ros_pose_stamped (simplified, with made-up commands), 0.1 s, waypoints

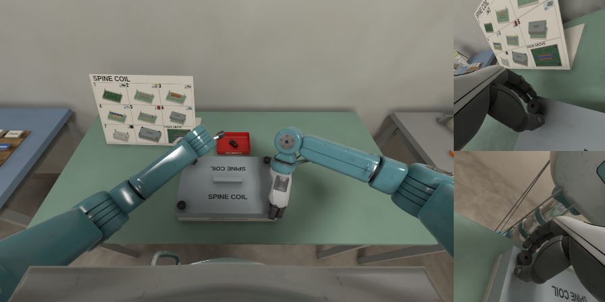R 307 -151 104, 0 0 -100, -96 29 0, 35, tips 16 22 124, 24 71 125, 7 72 125. L 484 144 104, 0 0 -100, -62 -79 0, 34, tips 15 -22 125, 24 -71 126, 6 -71 126. Base. Head 0 53. Camera 101 0 667, 60 0 -80, 0 -100 0
right_pose: {position: {x: 0.3066, y: -0.1510, z: 0.1038}, orientation: {x: 0.596, y: -0.803, z: 0.001, w: 0.002}}
right_gripper: {position: 0.0348}
right_thumb: {thumb_x: 0.0156, thumb_y: 0.0218, thumb_z: 0.1239}
right_index: {index_x: 0.0240, index_y: 0.0715, index_z: 0.1251}
right_middle: {middle_x: 0.0066, middle_y: 0.0716, middle_z: 0.1255}
left_pose: {position: {x: 0.4845, y: 0.1443, z: 0.1043}, orientation: {x: -0.946, y: 0.326, z: 0.000, w: 0.001}}
left_gripper: {position: 0.0342}
left_thumb: {thumb_x: 0.0150, thumb_y: -0.0218, thumb_z: 0.1245}
left_index: {index_x: 0.0240, index_y: -0.0709, index_z: 0.1258}
left_middle: {middle_x: 0.0065, middle_y: -0.0710, middle_z: 0.1256}
base: {forward: 0.0000, left: 0.0000, turn_left: 0.000}
head: {pan: 0.001, tilt: 0.931}

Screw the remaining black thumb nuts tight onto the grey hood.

right_pose: {position: {x: 0.3061, y: -0.1498, z: 0.1032}, orientation: {x: 0.593, y: -0.805, z: 0.001, w: 0.001}}
right_gripper: {position: 0.0306}
right_thumb: {thumb_x: 0.0146, thumb_y: 0.0243, thumb_z: 0.1249}
right_index: {index_x: 0.0240, index_y: 0.0685, index_z: 0.1261}
right_middle: {middle_x: 0.0066, middle_y: 0.0676, middle_z: 0.1255}
left_pose: {position: {x: 0.4844, y: 0.1434, z: 0.1032}, orientation: {x: -0.943, y: 0.332, z: 0.002, w: 0.002}}
left_gripper: {position: 0.0260}
left_thumb: {thumb_x: 0.0149, thumb_y: -0.0268, thumb_z: 0.1245}
left_index: {index_x: 0.0240, index_y: -0.0654, index_z: 0.1258}
left_middle: {middle_x: 0.0065, middle_y: -0.0659, middle_z: 0.1256}
base: {forward: 0.0000, left: -0.0001, turn_left: 0.000}
head: {pan: -0.011, tilt: 0.938}
